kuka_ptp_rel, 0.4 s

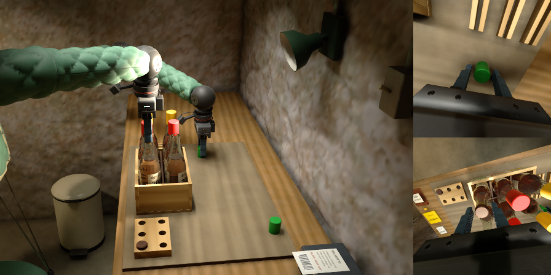R joints -36 127 46 117 117 -80 54, 653 -307 255, 0 -1 -100, 7 100 -1, 41. L joints 94 21 -98 82 -85 84 -123, 872 -18 41, 0 0 -100, 7 100 0, 47. Torso joints 522. Camera 582 -1369 756, 20 88 -43, 98 -21 3

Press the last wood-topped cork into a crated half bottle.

R: PTP_REL {A1 2.09, A2 -0.81, A3 0.21, A4 -0.99, A5 1.37, A6 -2.21, A7 -1.45}
